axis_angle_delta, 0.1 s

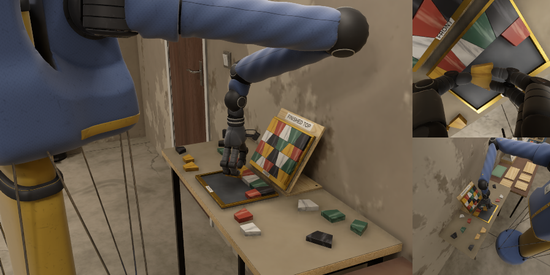R 533 -169 59, 0 0 -100, -92 -40 0, 35, tips 0 -30 159, 15 28 160, -15 28 161. Base. Camera -413 -1162 669, 60 73 -33, 76 -64 -4

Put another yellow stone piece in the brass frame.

position: -0.8 -3.7 0.1; rotation: 0.00 0.00 -1.00 24.0; gripper: 2.0; thumb: 0.0 0.7 -0.3; index: 0.0 -0.5 -0.2; middle: 0.0 -0.6 -0.2
base: 0.0 0.0 0.0
